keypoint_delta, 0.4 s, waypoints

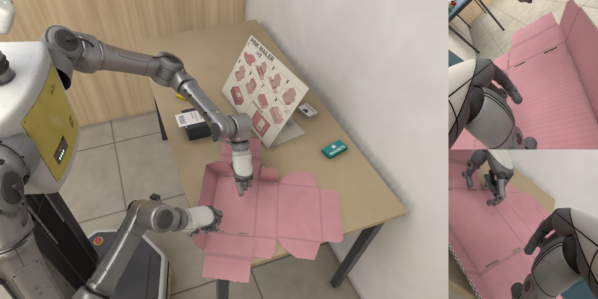R -55 978 529, 12 99 7, 92 -14 37, 28, tips 15 20 123, 17 81 123, 7 47 80, -11 43 71. L 53 1034 727, -1 100 1, -19 -1 98, 34, tips 14 -16 125, 16 -85 126, 7 -47 80, -11 -43 72. Base. Camera 1884, 0 75 66, 100 0 0

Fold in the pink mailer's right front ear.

R462507503499502498511499488t500500500i500500500m500500500r500500500 L497542500501499495500499504t500500499i500500500m500500500r500500500 B500500500
